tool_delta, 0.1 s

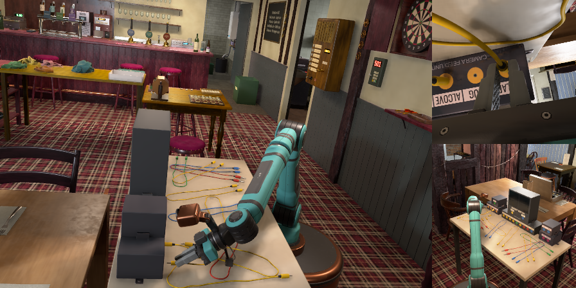R -29 722 970, -81 58 -12, 14 0 -99, 12. Camera 767, 4 32 95, 99 -12 0

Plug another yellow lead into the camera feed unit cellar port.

R496499505500500500488
